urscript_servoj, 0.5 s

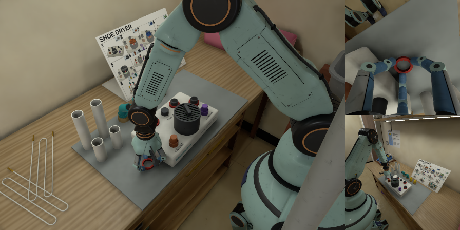R joints -24 37 118 -6 21 -1, 382 182 26, 0 0 -100, 86 52 0, 38, tips 0 -25 147, 25 14 146, -23 14 147. Torso joints 306. Base. Camera 2 531 756, 44 -56 -70, -78 -62 1
servoj([-0.4258, 0.6409, 2.0515, -0.1027, 0.3595, -0.0250])
rq_move(187)
set_thumb([0.000, -0.025, 0.147])
set_index([0.025, 0.014, 0.146])
set_middle([-0.023, 0.014, 0.147])
set_torso([0.306])
set_base([0.000, 0.000, 0.0000])

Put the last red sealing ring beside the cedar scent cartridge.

servoj([-0.3918, 0.4393, 2.0658, -0.0611, 0.5419, -0.1646])
rq_move(214)
set_thumb([0.000, -0.018, 0.144])
set_index([0.017, 0.010, 0.144])
set_middle([-0.014, 0.009, 0.143])
set_base([0.000, 0.000, -0.0001])
